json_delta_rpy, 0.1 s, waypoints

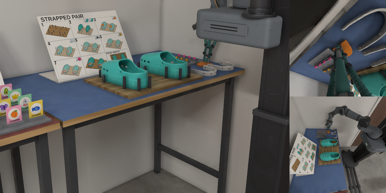R 579 -426 26, 18 1 -98, -98 -1 -18, 4. Base. Camera -588 1031 449, 71 -63 -32, -66 -75 0

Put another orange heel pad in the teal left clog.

{"arm": {"position": {"x": 0.2, "y": -0.1, "z": 21.8}, "rotation": {"roll": -0.2, "pitch": 0.1, "yaw": 0.2}, "grip": 0.00}, "base": {"forward": 0.0, "left": 0.6, "turn_left": 0.0}}
